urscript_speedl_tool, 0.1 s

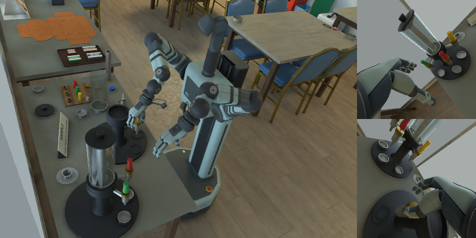R -50 974 1016, 1 100 0, -73 0 -68, 46, tips 13 8 105, 20 67 106, 6 67 105, -8 34 55. L 82 799 723, 0 100 1, 85 0 53, 81, tips 13 10 103, 18 -89 104, 3 -89 105, -11 -90 102. Base. Camera 1939, 10 66 74, 99 -16 0

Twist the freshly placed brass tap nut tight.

speedl(in_tool([-0.037, 0.060, -0.005, -0.01, 0.03, -0.51]), a=5) # right
rq_move(123) # right
set_thumb([-0.002, 0.015, 0.001]) # right
set_index([0.000, 0.000, 0.000]) # right
set_middle([0.000, 0.000, 0.000]) # right
set_ring([0.000, 0.000, 0.000]) # right
speedl(in_tool([-0.003, 0.001, 0.001, 0.00, 0.00, 0.00]), a=5) # left
rq_move(0) # left
set_thumb([0.000, 0.000, 0.000]) # left
set_index([0.000, 0.000, 0.000]) # left
set_middle([0.000, 0.000, 0.000]) # left
set_ring([0.000, 0.000, 0.000]) # left
set_base([0.000, 0.000, 0.00])
